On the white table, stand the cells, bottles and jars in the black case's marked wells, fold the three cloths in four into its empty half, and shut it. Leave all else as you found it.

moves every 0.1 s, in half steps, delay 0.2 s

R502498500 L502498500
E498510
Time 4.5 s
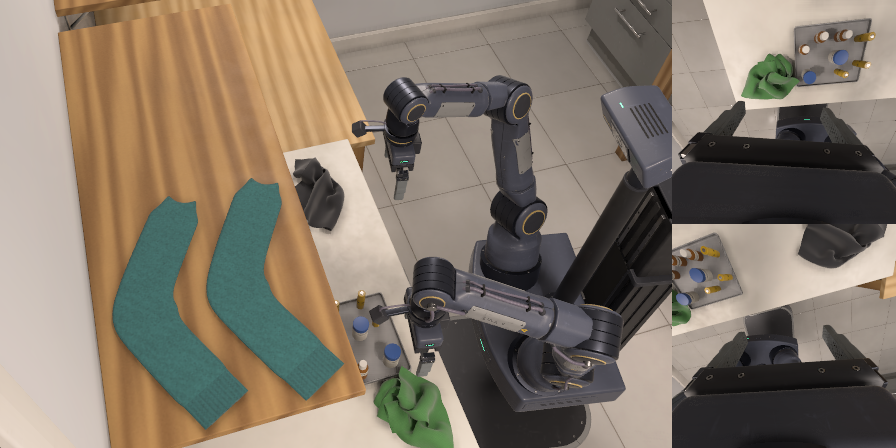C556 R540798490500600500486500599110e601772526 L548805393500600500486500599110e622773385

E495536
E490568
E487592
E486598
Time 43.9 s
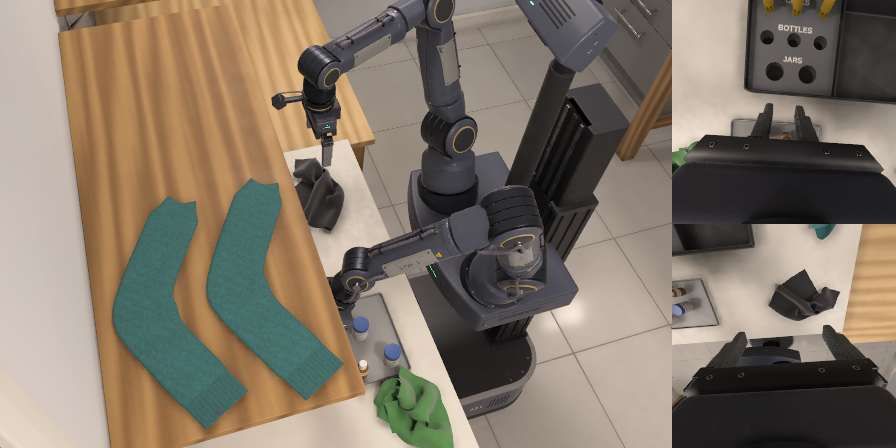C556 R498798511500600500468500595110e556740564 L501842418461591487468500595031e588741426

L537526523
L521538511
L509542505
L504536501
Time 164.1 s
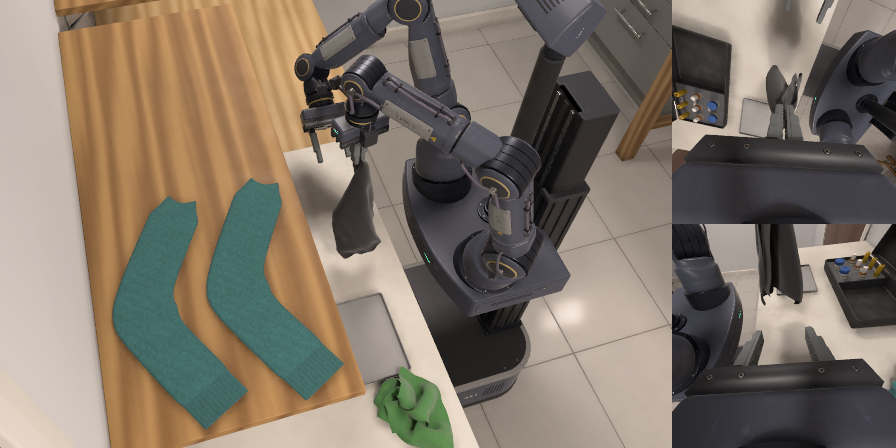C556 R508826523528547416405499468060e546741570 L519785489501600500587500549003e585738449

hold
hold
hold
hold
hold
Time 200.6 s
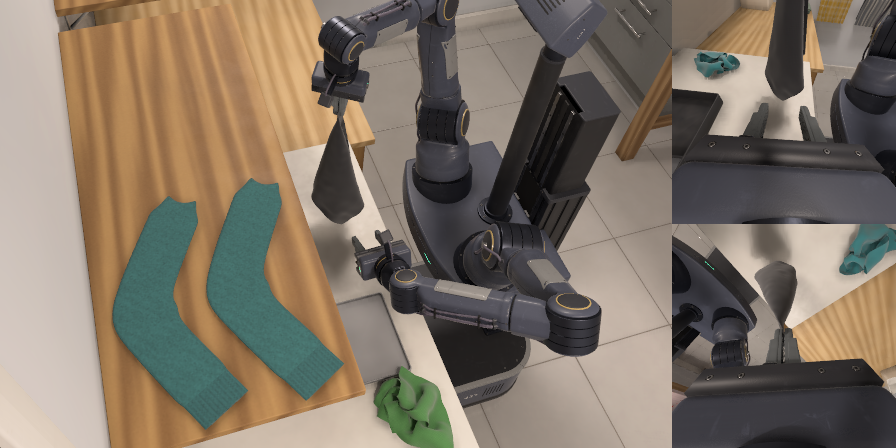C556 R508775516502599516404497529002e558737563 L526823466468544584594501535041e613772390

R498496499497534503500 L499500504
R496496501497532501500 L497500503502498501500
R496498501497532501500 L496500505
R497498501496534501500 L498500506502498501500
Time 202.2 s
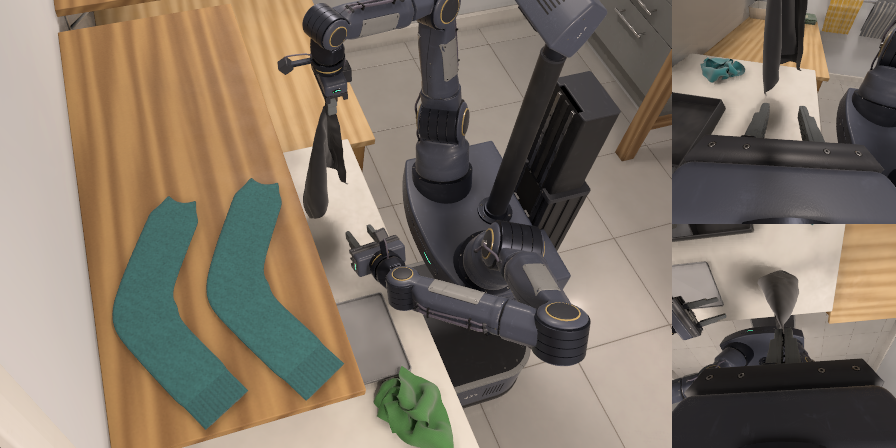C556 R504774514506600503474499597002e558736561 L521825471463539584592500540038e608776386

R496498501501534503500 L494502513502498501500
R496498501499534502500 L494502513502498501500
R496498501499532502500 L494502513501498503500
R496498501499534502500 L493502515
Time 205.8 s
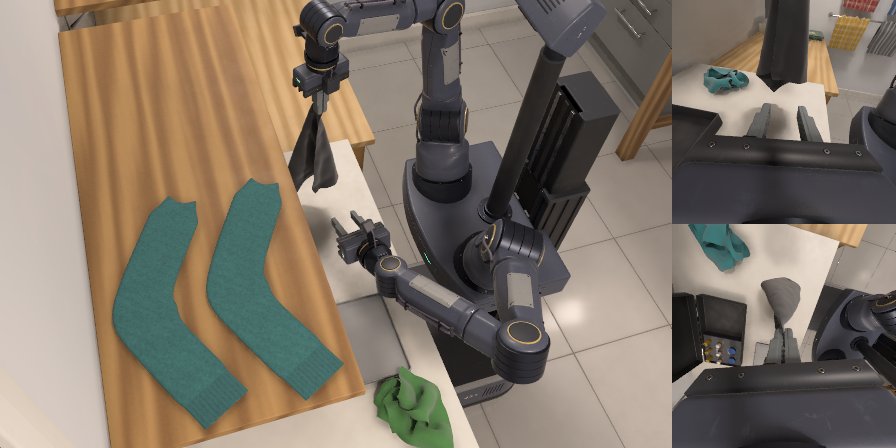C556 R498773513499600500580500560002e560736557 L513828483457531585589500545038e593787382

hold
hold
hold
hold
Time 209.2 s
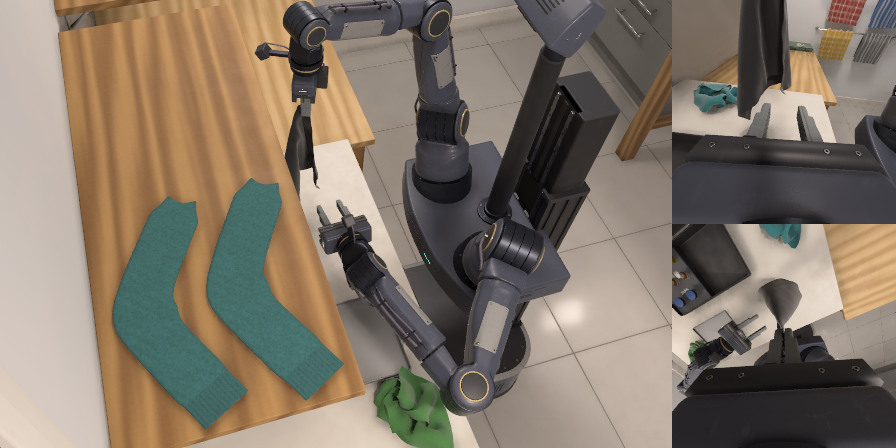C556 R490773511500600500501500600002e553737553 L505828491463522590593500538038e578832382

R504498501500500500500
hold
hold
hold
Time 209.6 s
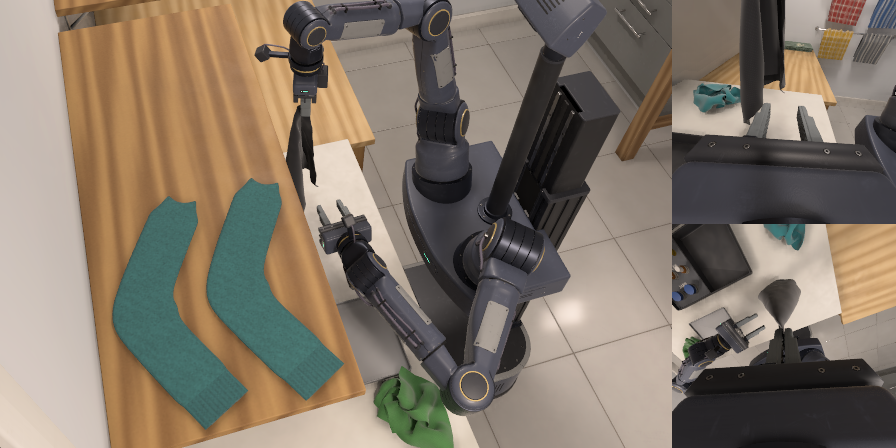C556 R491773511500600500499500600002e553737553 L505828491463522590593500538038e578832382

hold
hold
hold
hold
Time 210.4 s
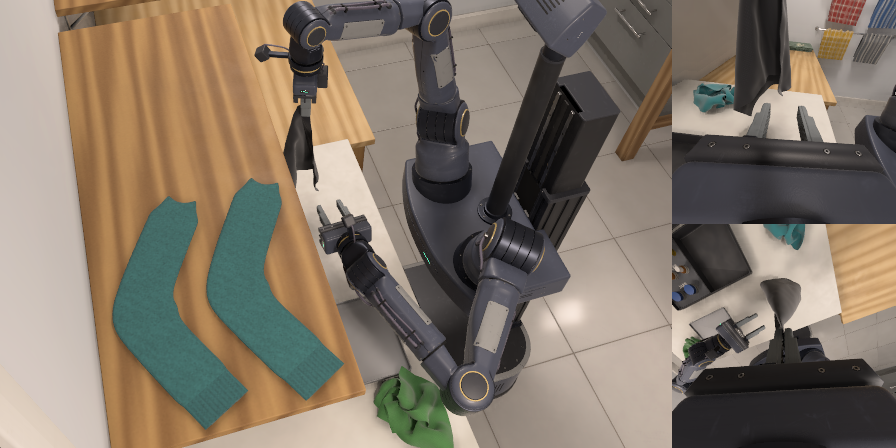C556 R491773511500600500500500600002e553737553 L505828491463522590593500538038e578832382

hold
hold
hold
hold
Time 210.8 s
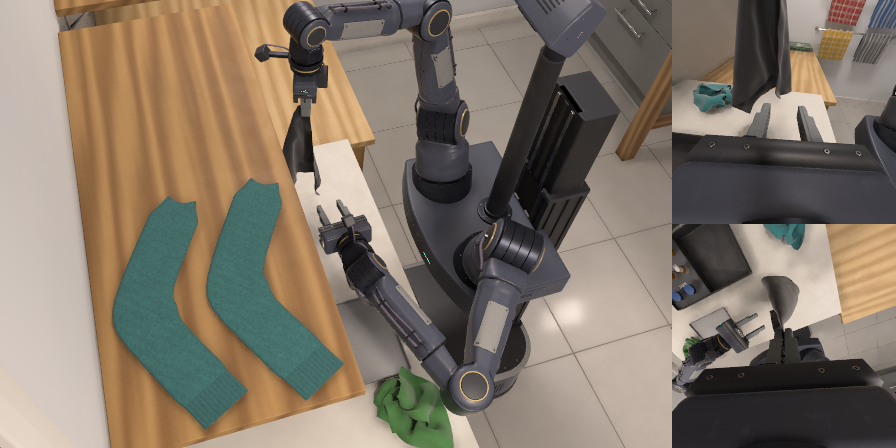C556 R491773511500600500500500600002e553737553 L505828491463522590593500538038e578832382

hold
hold
hold
hold
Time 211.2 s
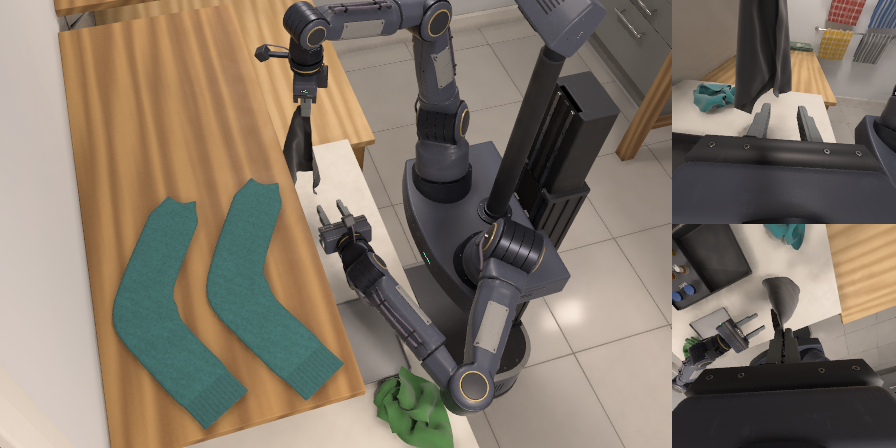C556 R491773511500600500500500600002e553737553 L505828491463522590593500538038e578832382

hold
L503496499
L501492492499498502500
L501486484499498504500e513490494
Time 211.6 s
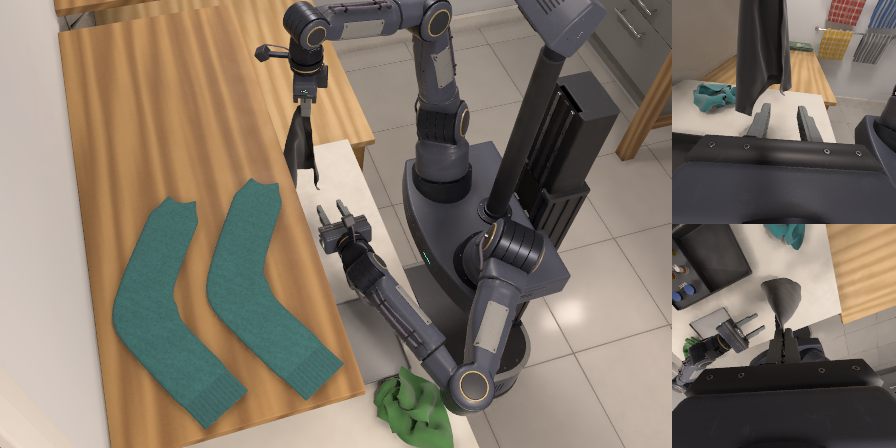C556 R491773511500600500500500600002e553737553 L505827490463522590593500537038e578832381

L503480473497496508500e522482491
L503474465497494509500e535474484
L506466458494494511500e542468482
L508462452494494513500e545460486
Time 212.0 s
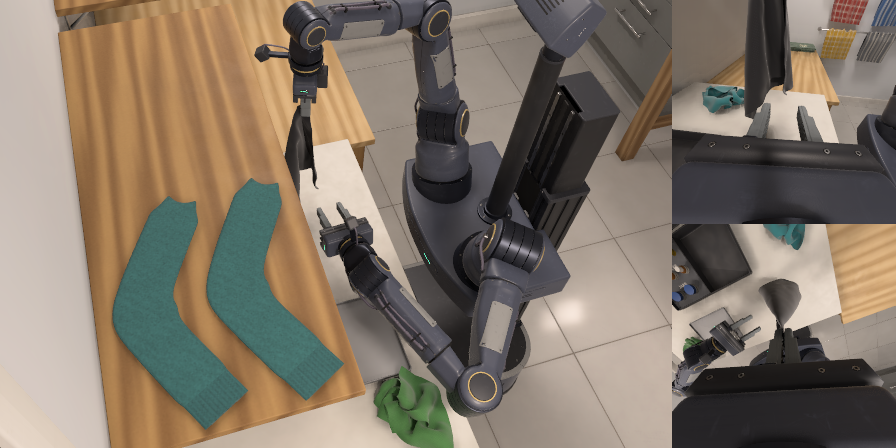C556 R491773511500600500500500600002e553737553 L505823485459522589591506540038e583828379

L511458449493492515500e553454486
Re499500497 L516454446490492516500e561450487
L520448446488492517500e566446491
L525446449485492518500e573434497
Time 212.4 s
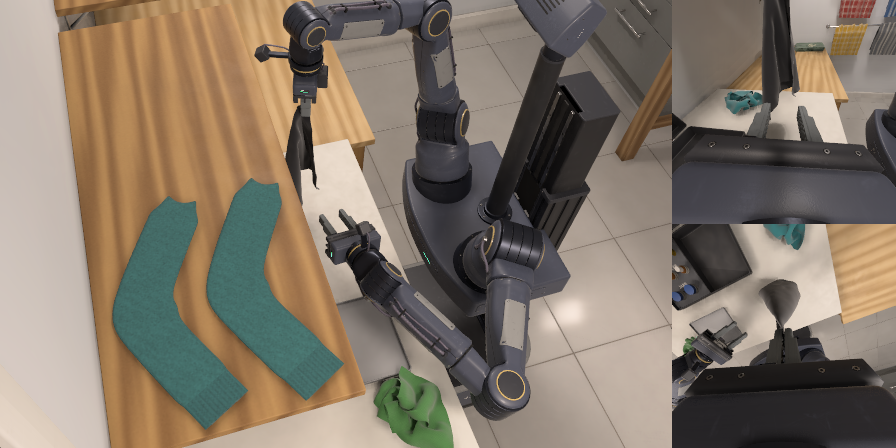C556 R491773511500600500500500600002e553737553 L507815473452523585588517545038e595818376

L532446456484492518500e577426505
L536446463483494520500e578422513
R501498503 L535448472481496519500e575420521
L536452480478496516500e574416531
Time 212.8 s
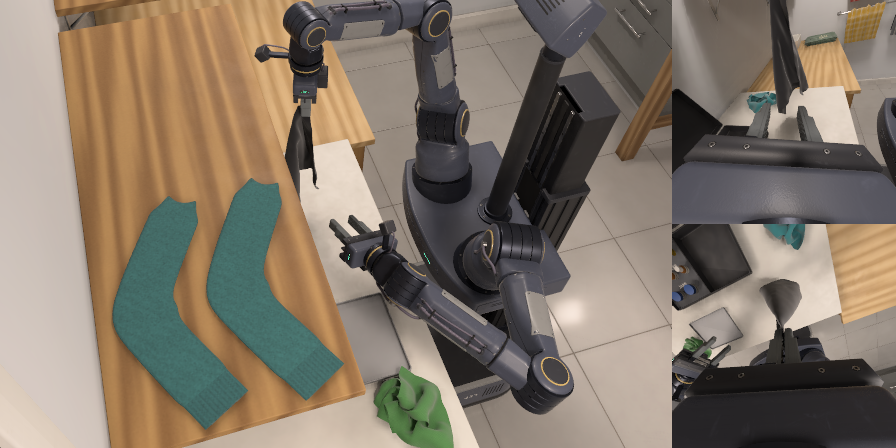C556 R491773511500600500500500600002e553737553 L513803463444525579582535546038e612802377

L538458494476498515500e570410543
L537466504475500513500e564406553
L530474510475500506500e556402565
L527482515477502501500e545402574
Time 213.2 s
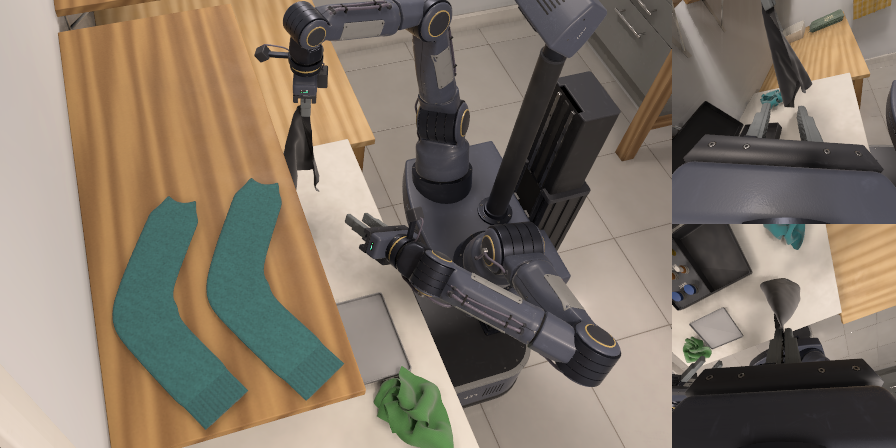C556 R491773511500600500500500600002e553737553 L521794460440533573576551540038e627782386

L521492520480502497500e531406582
L515500524482504492500e517410588
L511508531485506487500e498412592
L502514537491508484500e480418590
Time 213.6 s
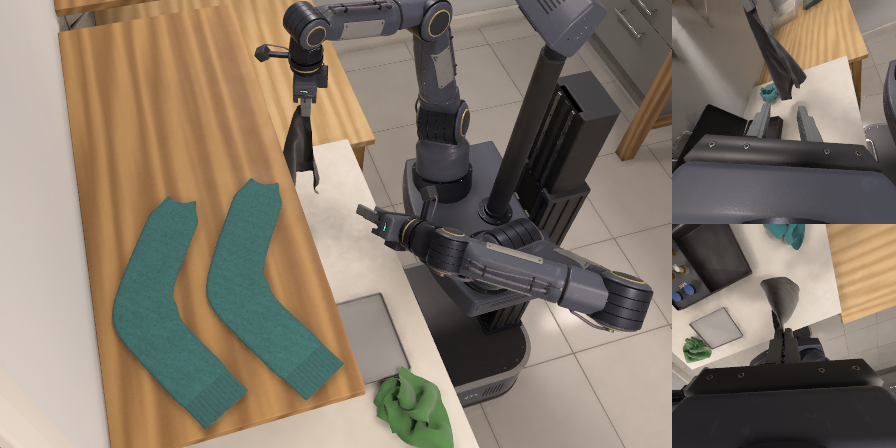C556 R491773511500600500500500600002e553737553 L525792464441546567578555530038e635762404

L497524541494508481500e464426589
L491532546498510480500e446436585
L487536546503510480500e432446576
L483540545506510481500e423456567
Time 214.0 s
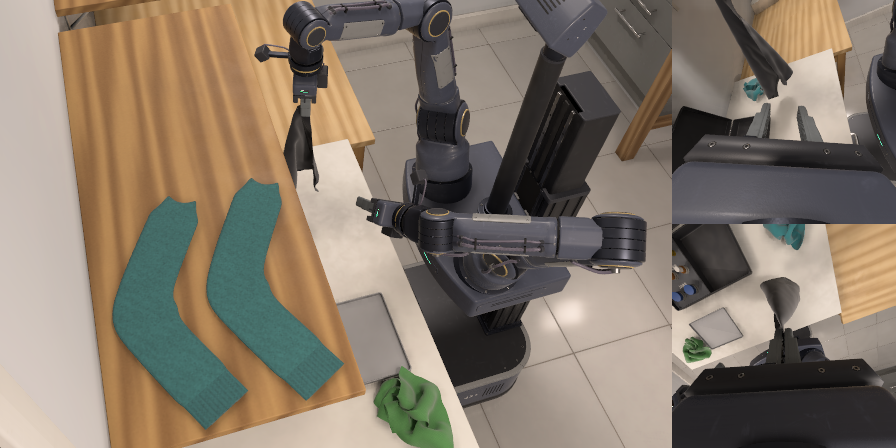C556 R491773511500600500500500600002e553738553 L524797472453556568586545523038e628745423

L480544542513508481500
L477544537516506482500
L473544535518506483500e403488533
L473544531522504484500e405500519
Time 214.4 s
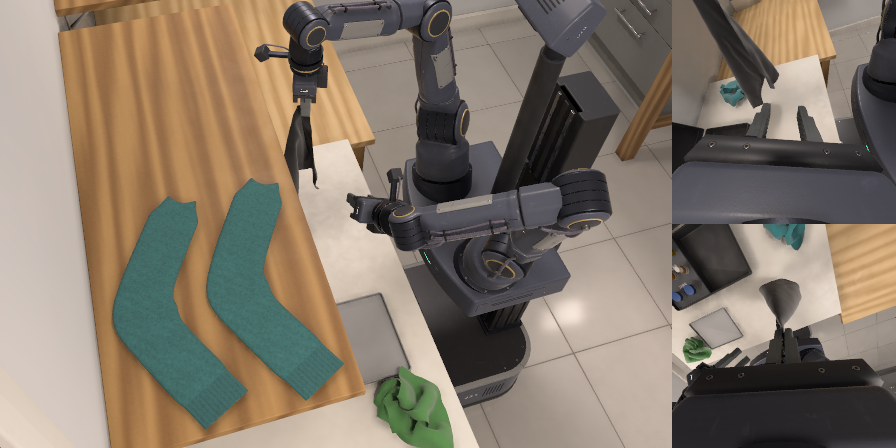C556 R490773511500600500500500600002e553737553 L520807481466556575593530520038e609738436

L473542523525500487500e408508509
L472540520525498489500e413514502
L472534514525496489500e419520496
L473532510524496491500e427526490
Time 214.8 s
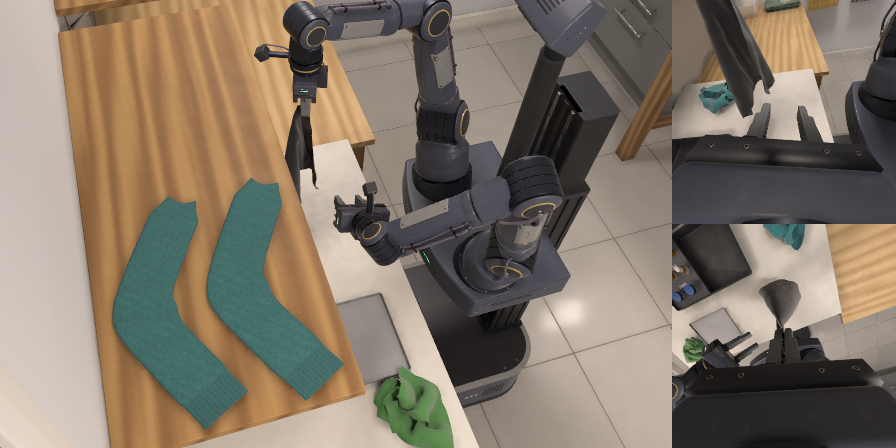C556 R490773511500600500500500600002e553737553 L513816487472546585596516523038e589739438

L475530506523494493500e433528486
L476526502523492495500e442528485
L478522501520492496500e450526485
L483520501518492498500e459524484
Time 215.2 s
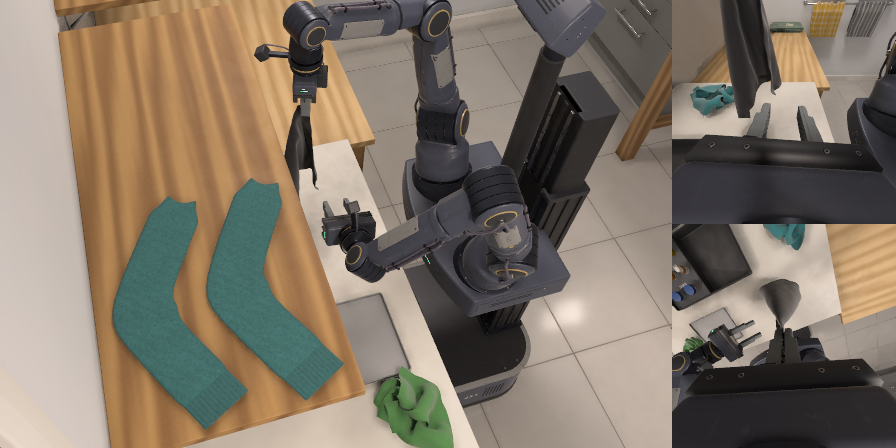C556 R490773511500600500500500600002e553737553 L507823488471532590595506529038e575745436

L485516499513492498500e467522485
L490510499509494497500
L494506498507496498500
L496504499504498499500
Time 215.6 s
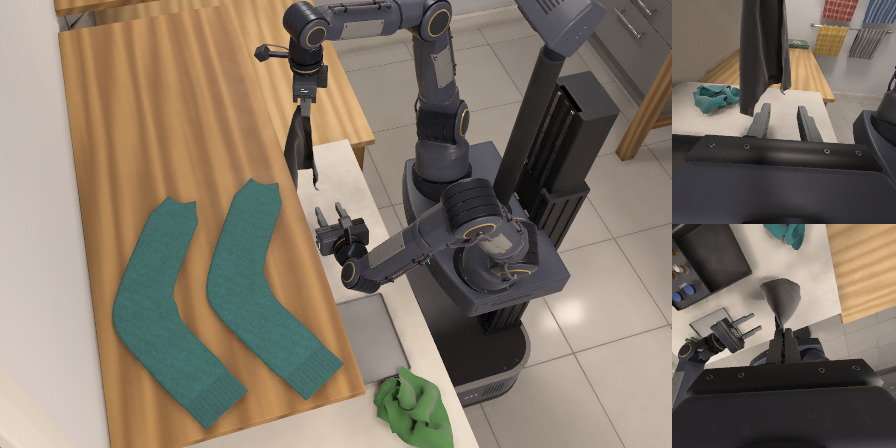C556 R490773511500600500500500600002e553737553 L503827488466523591594501534038e568749433

hold
hold
hold
L500500506
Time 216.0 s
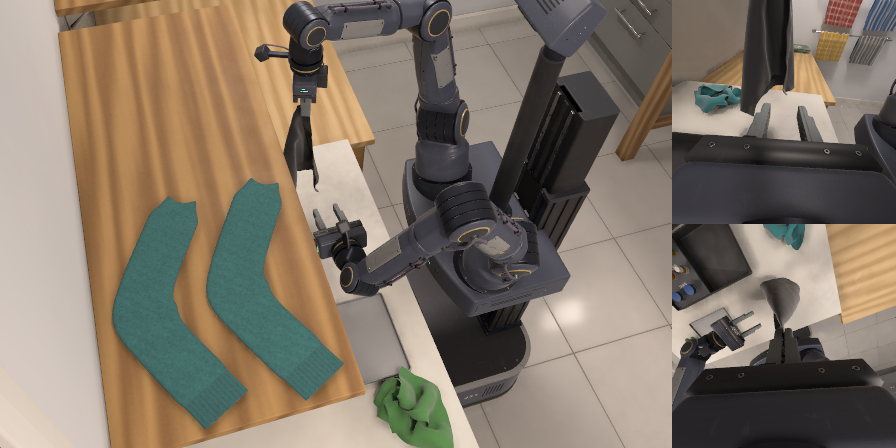C556 R490773511500600500500500600002e553737553 L503827488466521592594500535038e566750433

L497502514502502501500
L494502523504502501500
L492504531505502504500
L489506540505502504500
L487508546506502502500
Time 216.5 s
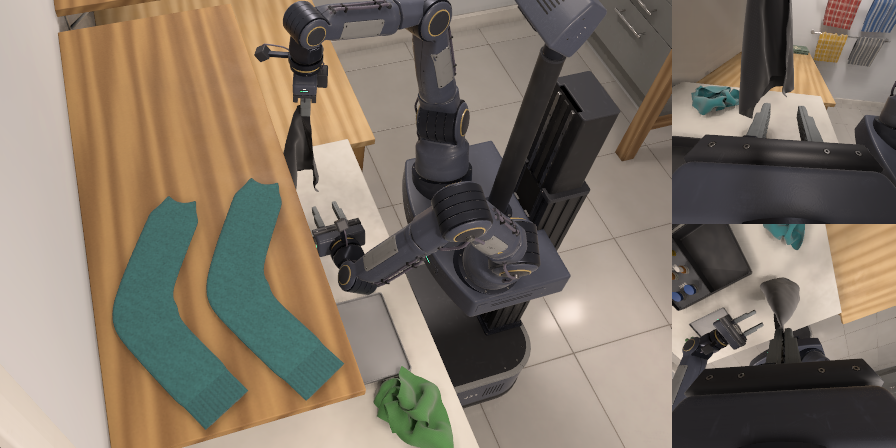C556 R490773511500600500500500600002e553737553 L501828491467519592594500534038e563752433

L486506548506504502500
L486504548
L488500542
L490498535
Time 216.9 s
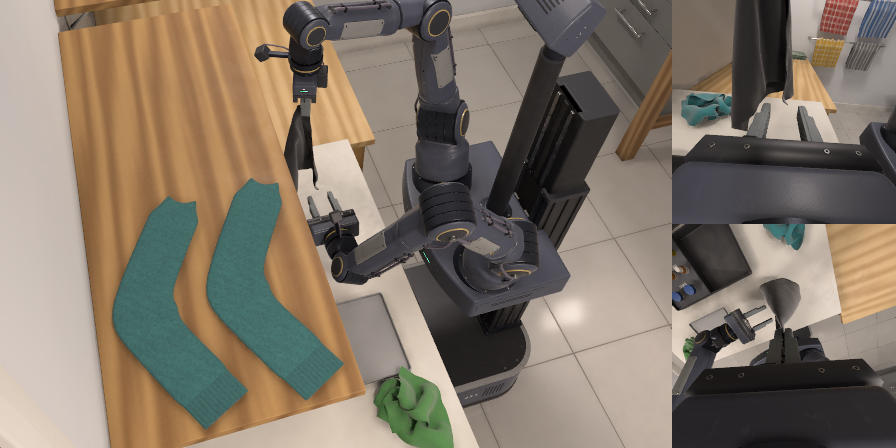C556 R490773511500600500500500600002e553737553 L498830501469515594595500532038e557755436

L494498525
L496500518
L499500508502500501500
L501498503
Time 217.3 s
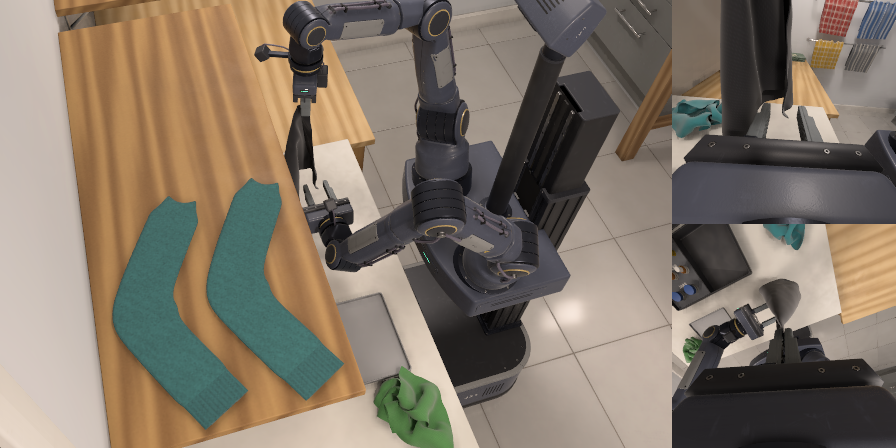C556 R490773512500600500500500600002e553737553 L496830508469515594595500532038e555756439

hold
hold
hold
hold
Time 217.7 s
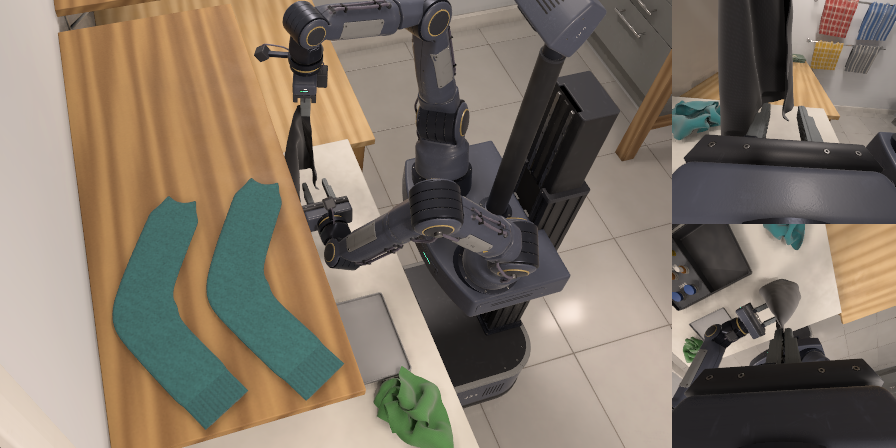C556 R490773512500600500500500600002e553737553 L495830509469514594595500532038e554756439

hold
L503498499
hold
L503500499
hold
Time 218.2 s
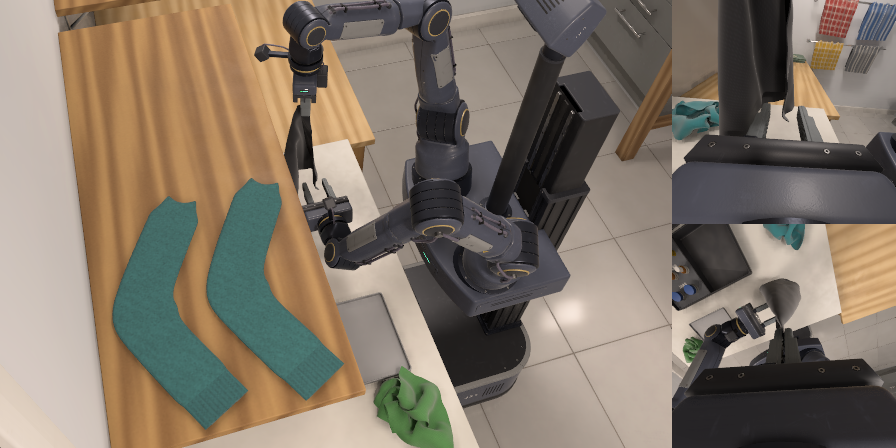C556 R490773512500600500500500600002e553737553 L495830508469514594595500532038e555756439

hold
hold
hold
L502498501500500500462
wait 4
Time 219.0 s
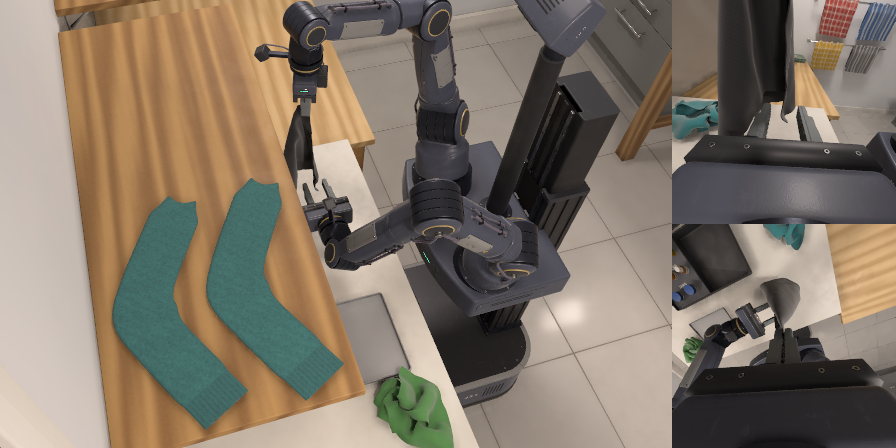C556 R490773512500600500500500600002e553737553 L496830508469514594595500532023e555756439

hold
hold
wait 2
R504500501501502498500 L506498496496500499500
R505502504499506496500 L508496488492500497500
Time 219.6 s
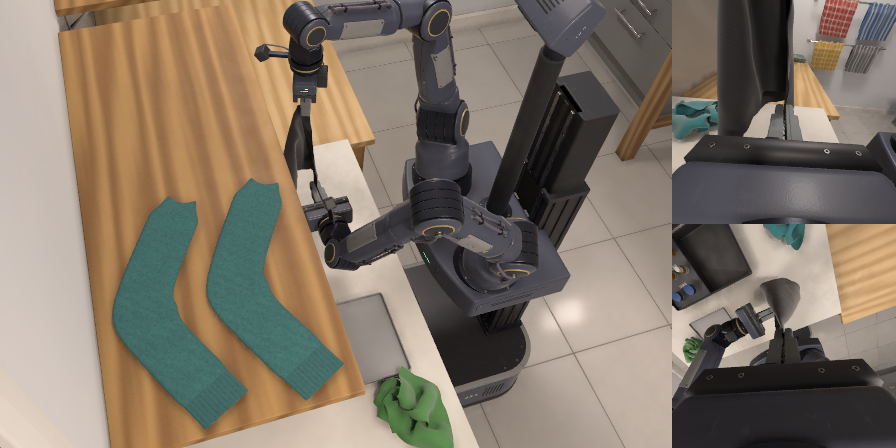C556 R490773512500600500500500600002e553737553 L495830508469514594595500532002e555756439

R505504504498512493500 L511494480488500498500
R506506506499514491500 L513496475487500496500
R508508507498518489500 L517494470483500494500
R508510509498522487500 L518490464479500493500
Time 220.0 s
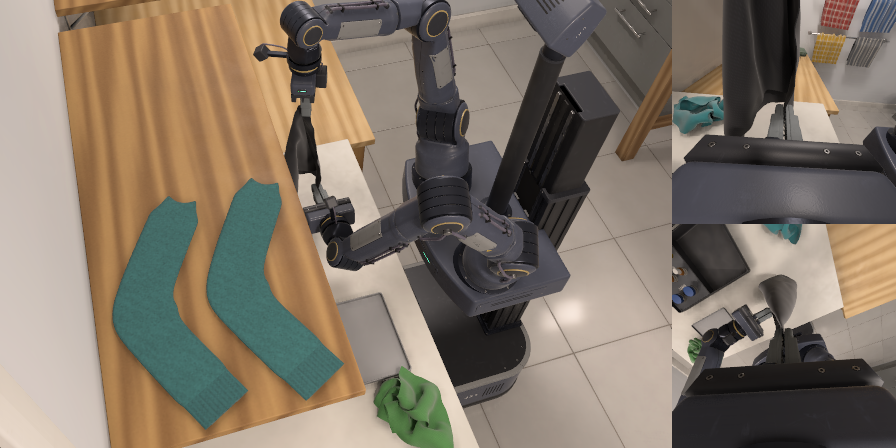C556 R491774512505600500507500600002e552738553 L497829504469522593595500532002e560753438

R509510510499524485500 L520490458475500492500
R509512510497528484500 L524488455472500490500
R511512510495528484500 L524486460473500491500
R511512512492528485500 L523482463475500492500e551474513
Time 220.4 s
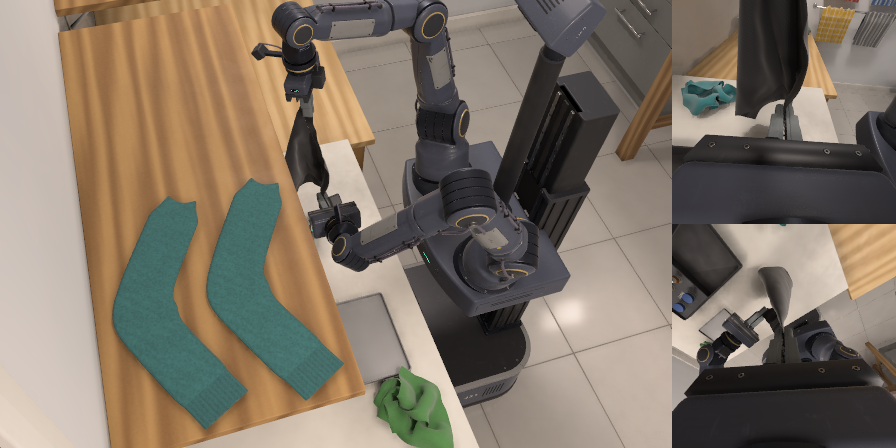C556 R493776514515599496525500597002e551738553 L501827495471540587595500532002e571746439

R510514514492528485500 L520480465477502492500
R511514512492528485500 L520480467477502492500
R509514511491528484500 L522480465475500492500
R509512511490528486500 L522478467477500492500
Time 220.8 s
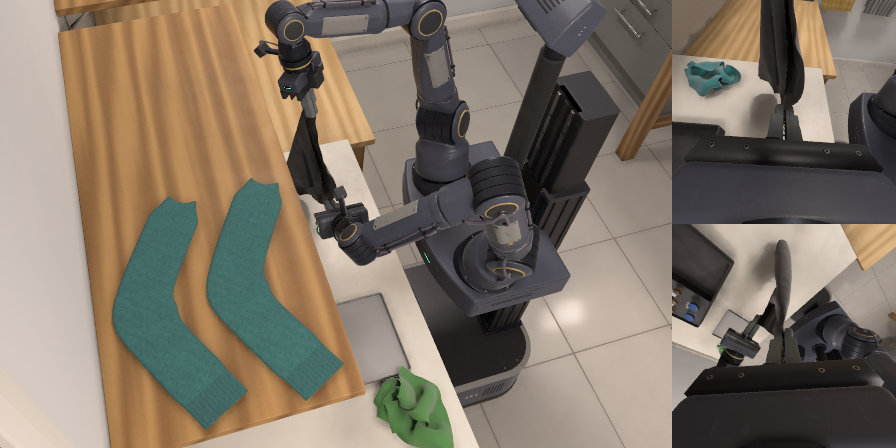C556 R494780517525596486545501589002e550738556 L506823487474556579595500532002e582741440

R509514511492528487500 L522476467477500492500
R511514512492528487500 L521476469475500492500
R511514512490528486500 L518472477473500491500
R510514514487530487500 L519468481472500490500
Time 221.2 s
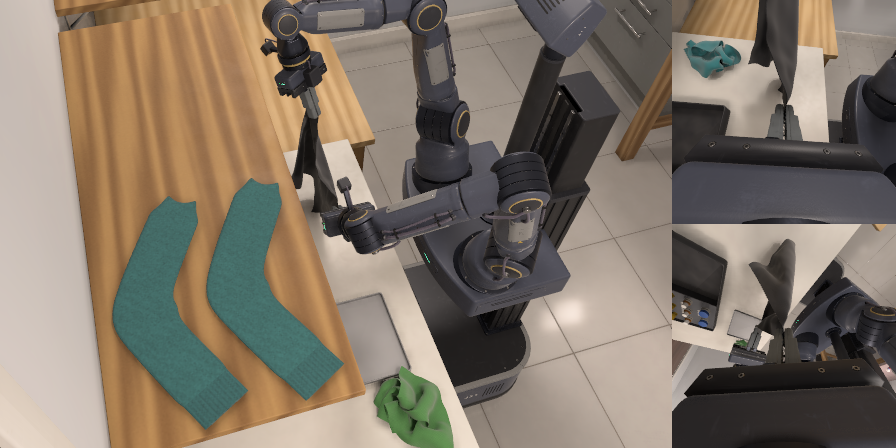C556 R496783519531592474563501578002e551738560 L510819480477570567595500532002e591738441

R510516514487528489500 L518466483472500490500
R513516513487528489500 L518464485472500490500
R511516512487528489500 L518464485472500490500
R510514514487528489500 L518462485472502490500
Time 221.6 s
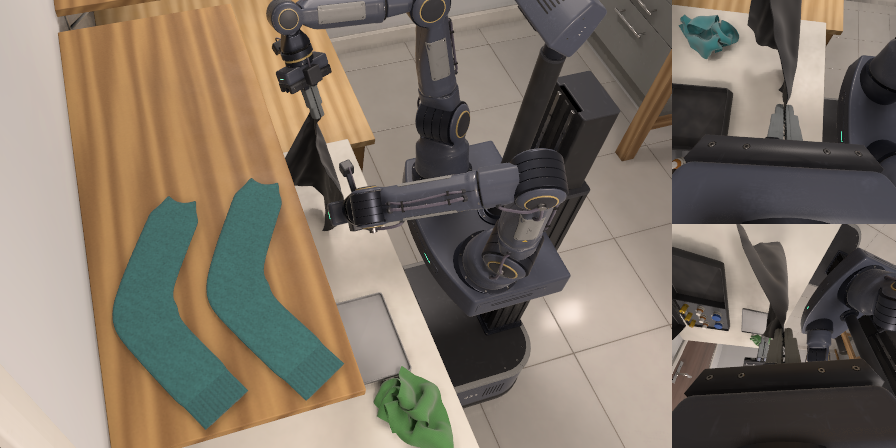C556 R498786522532585459578501563002e555738567 L514812476483584551595500532002e598737442

R511514512486526491500 L518460491470502490500
R511516512485524493500 L516460497470500490500
R511516512487522494500 L513460498472500490500
R509512510487518494500 L513462500473500491500
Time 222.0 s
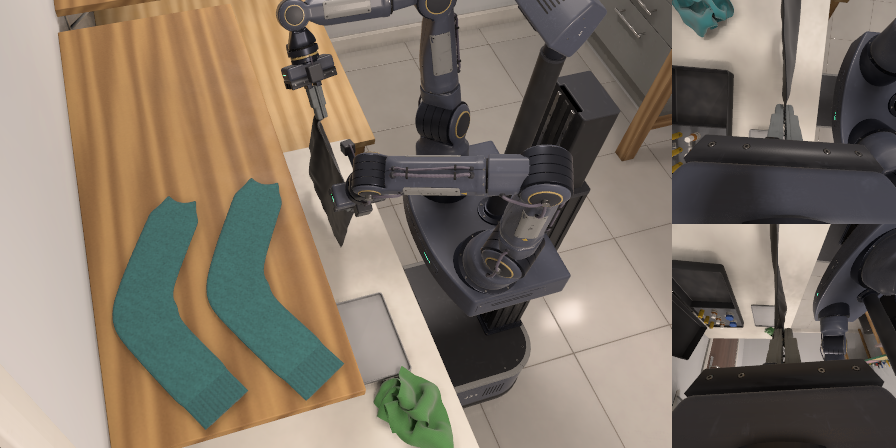C556 R500790524528578444589501546002e559738574 L517803474489594531595500532002e600736444

R508510509489516496500 L512466502477500492500
R508508509492514497500 L510472501481500494500
R507506504495510496500 L508480501487500496500
R506504502496506499500 L506484500491500497500e496498518
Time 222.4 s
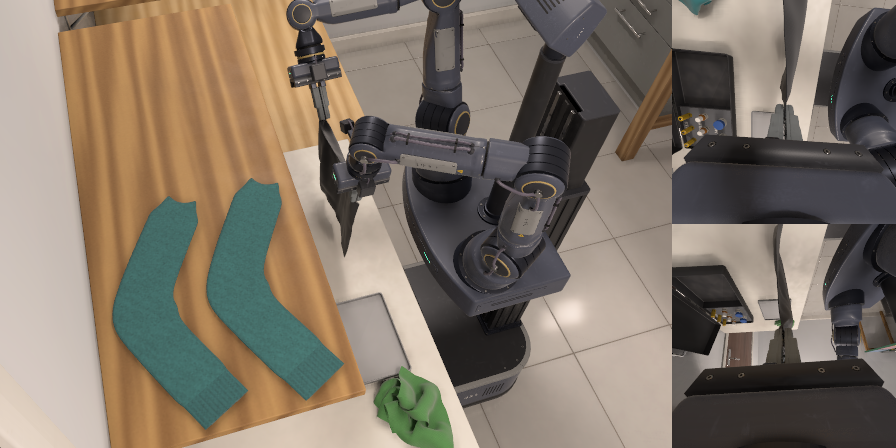C556 R501793526524572435594500535002e563739579 L519796474495599514595500532002e598736448

R504502501498502499500
hold
hold
hold
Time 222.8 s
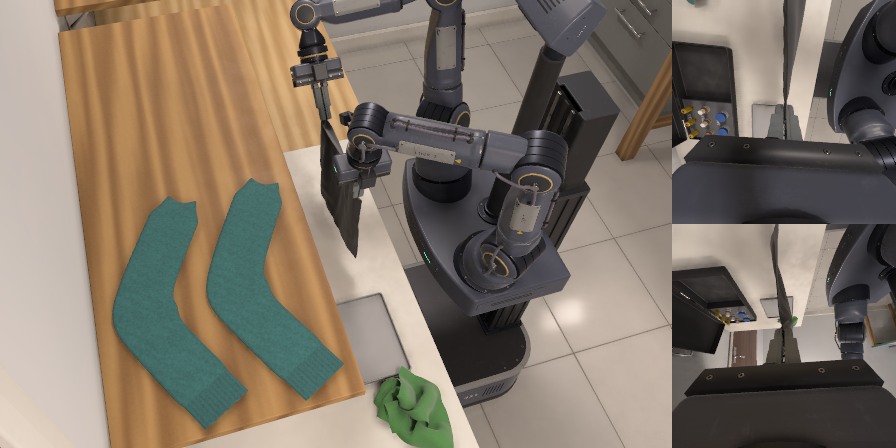C556 R501794527523571433595500532002e564739580 L519794474496599510595500532002e598735450

hold
hold
R503498499
R503498497
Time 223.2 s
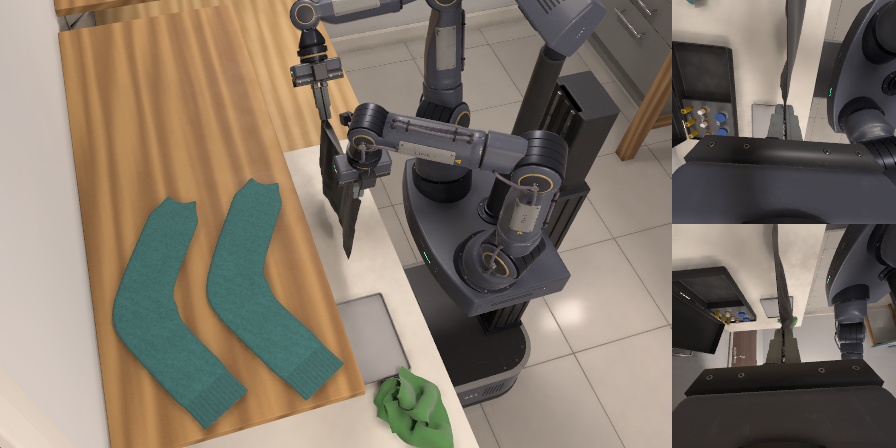C556 R502794527523571433595500532002e564739580 L519794474496599510595500532002e598735450

hold
hold
hold
L503498499
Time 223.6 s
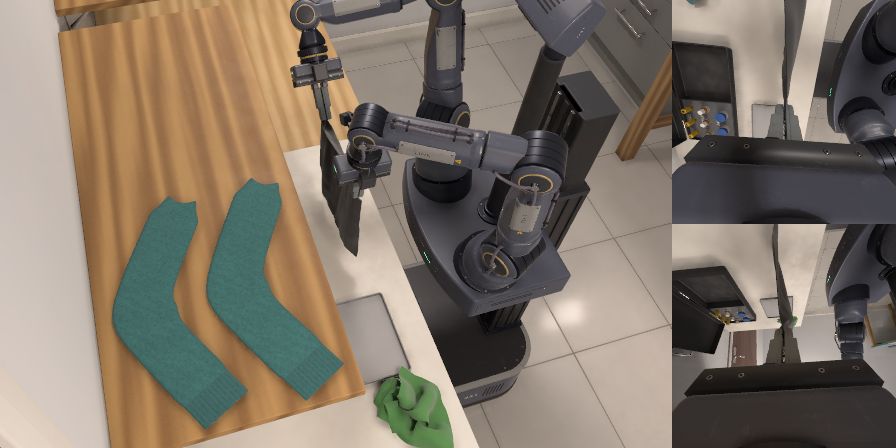C556 R502793527523571433595500532002e564739580 L519794474496599510595500532002e598735450

R503498503 L503498497
R503498505 L504498495
R500500506 L504500493
R500500506 L505500491
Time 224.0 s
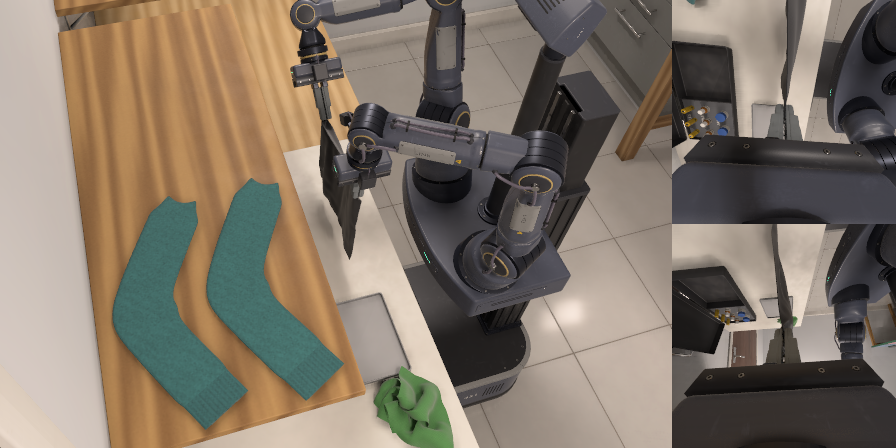C556 R502793527523571433595500532002e564739580 L520794474496599510595500532002e598735450

R503498497 L502498501
hold
hold
hold
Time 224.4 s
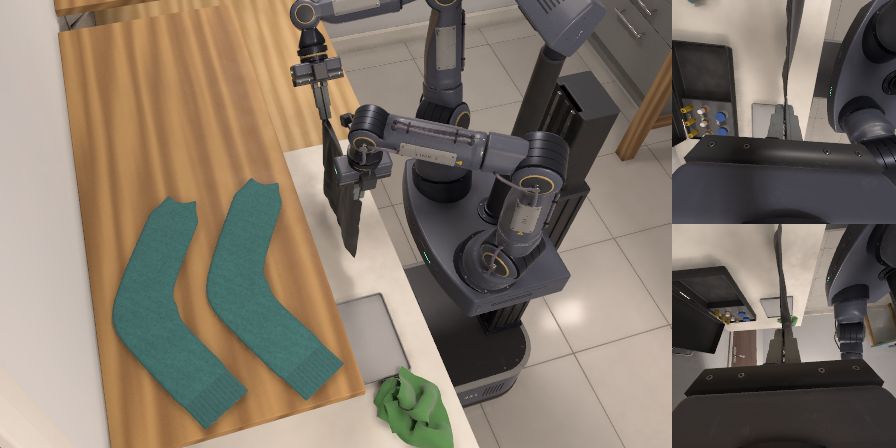C556 R502793527523571433595500532002e564739580 L520794474496599510595500532002e598735450

hold
hold
hold
hold
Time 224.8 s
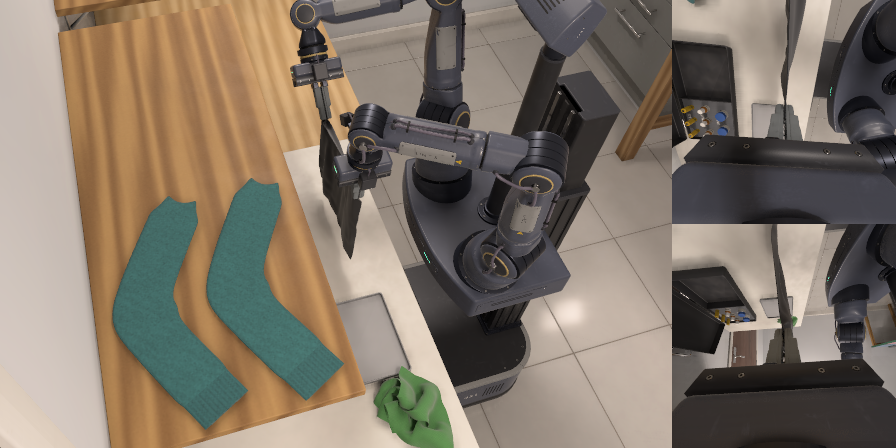C556 R502793527523571433595500532002e564739580 L520794474496599510595500532002e598735450

hold
hold
hold
hold
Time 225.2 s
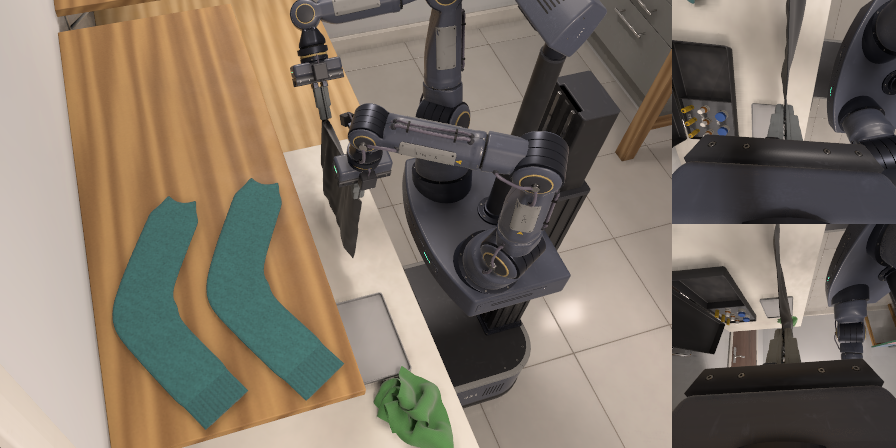C556 R502793527523571433595500532002e564739580 L520794474496599510595500532002e598735450

hold
hold
hold
hold
hold
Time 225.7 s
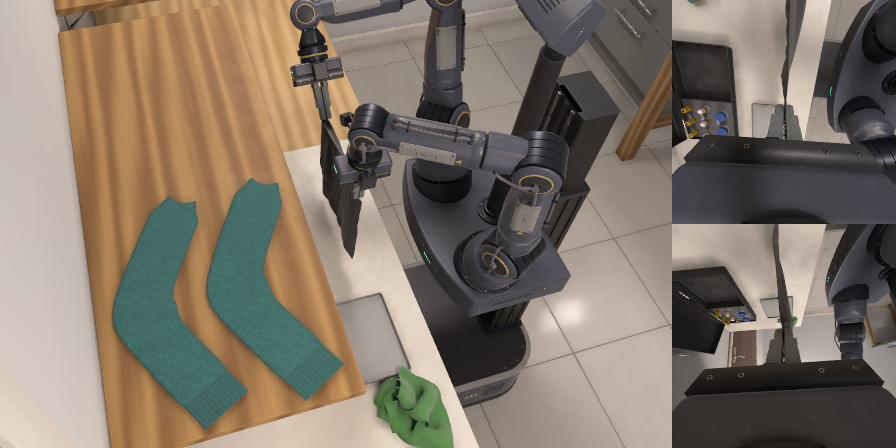C556 R502793527523571433595500532002e564739580 L520794474496599510595500532002e598735450

R508502503 L508502503
R515506505500502500500 L515506505
R523508508 L525508508
R530510512 L530512512
R539514515 L537516515
R543518517 L543518517
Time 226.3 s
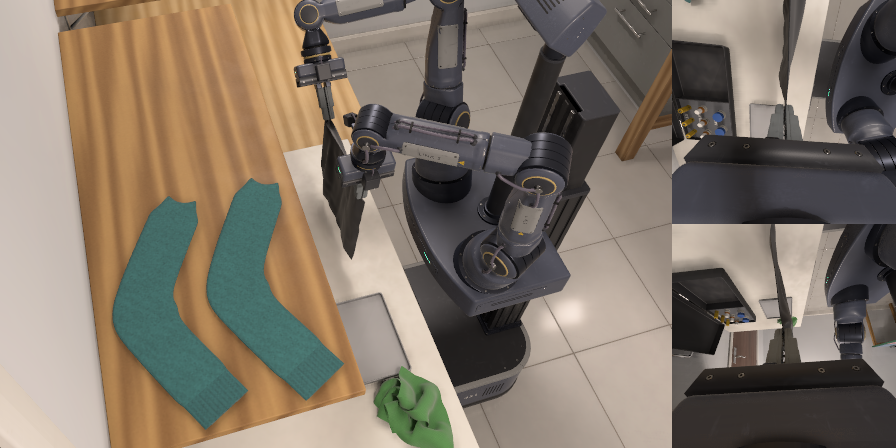C556 R505795528522571433595500532002e568740584 L523796475496599510595500532002e601735448

R545526517 L545524517
R539532515 L539530515501500498500
R524540510 L525540508
R506544502 L506544502
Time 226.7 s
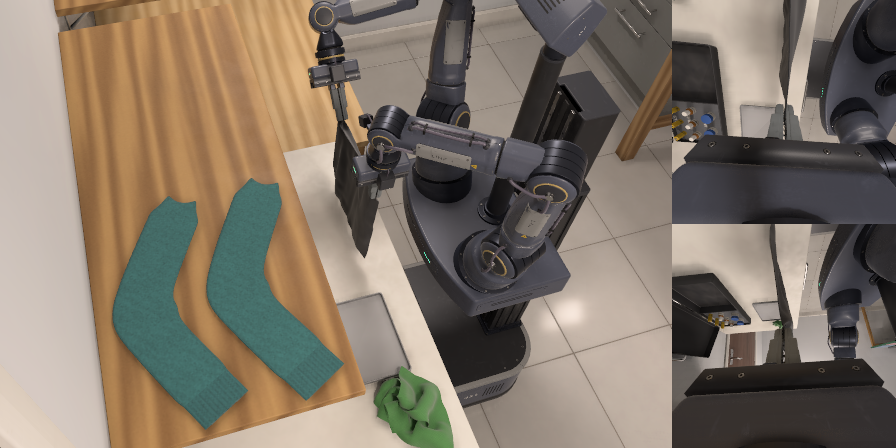C556 R513800532522571433595500532002e575743592 L531801479496599510595500532002e606736444

R483544494 L484544492
R466540489 L468540487
R458536486 L459538484
R457534483 L457534483
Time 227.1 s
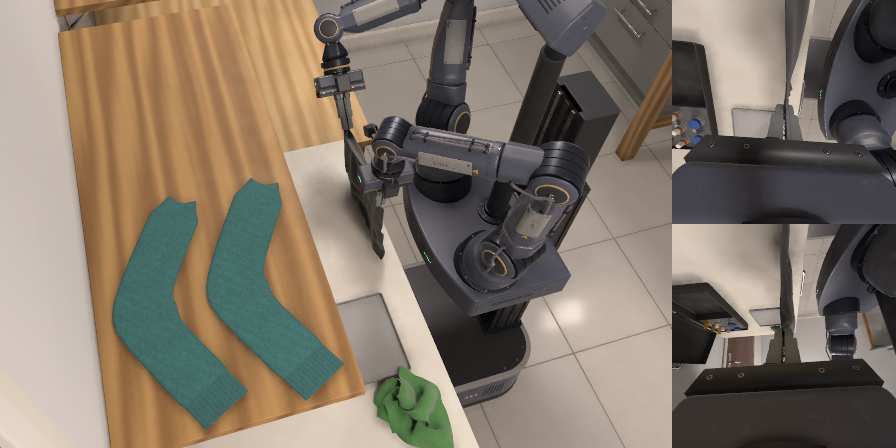C556 R513809532523571433595500532002e569740586 L531810479497599510595500532002e603735446

R457536483499502502500 L459534484
R458538486 L459538484
R460538487 L460538487
R460540487 L460538487e455506527
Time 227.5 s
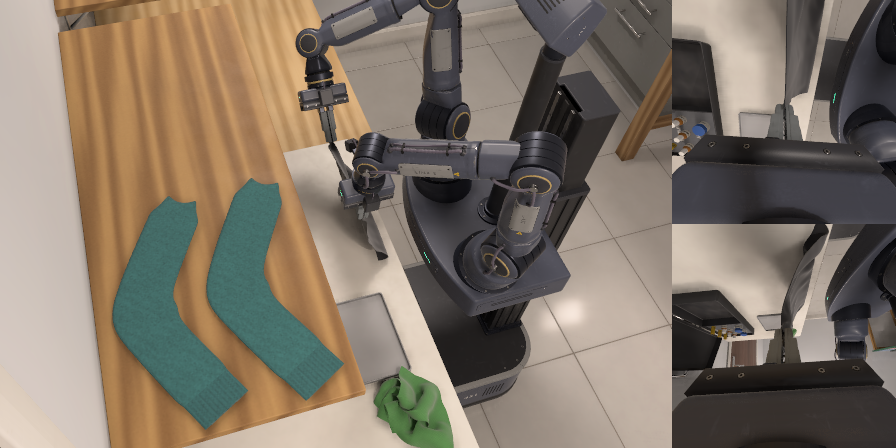C556 R503818529522571433595500532002e557738573 L521818475497599510595499532002e594736451

R461540485 L460538487
R461536485 L461538485
R460538487 L461540485
R460538487e444524458 L461538485
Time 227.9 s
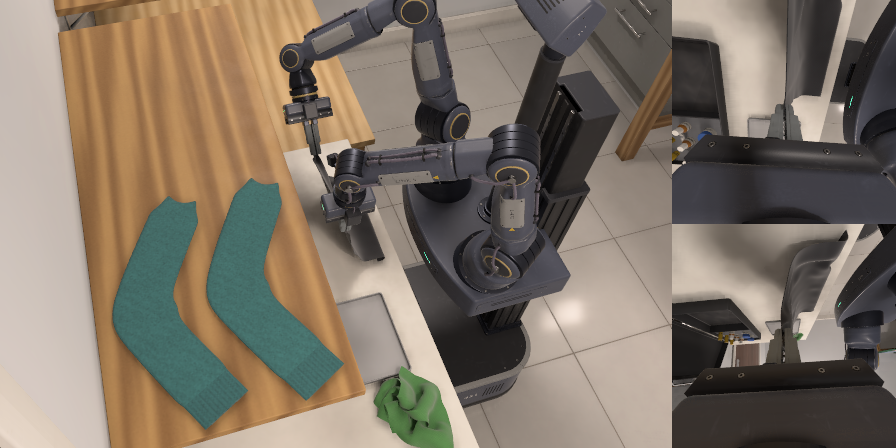C556 R494826526522571433595500531002e544741563 L512827472497599510595499532002e583738456

R460538487 L461538485
R461538485 L461540485
R460538487 L460538487
R458538486 L458538486
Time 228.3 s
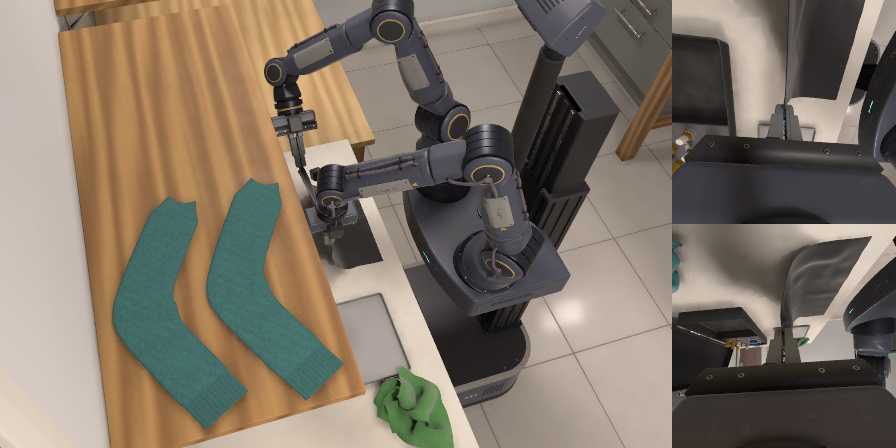C556 R485835523522571433595500532002e532746556 L503836469497599510595499532002e573742458

R458538486 L459536484
R459536484 L461536485
R461534485 L461534485
R464530488 L465530486
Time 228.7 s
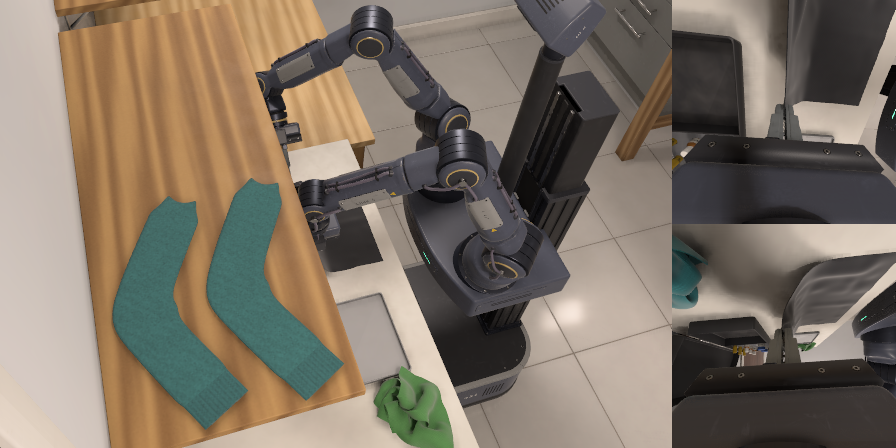C556 R475844520522571433595500532002e522754551 L493844466497599510595499532002e562748459

R470526490 L470526488
R475520492 L475520492
R482514492 L482516492
R489510494 L489510494
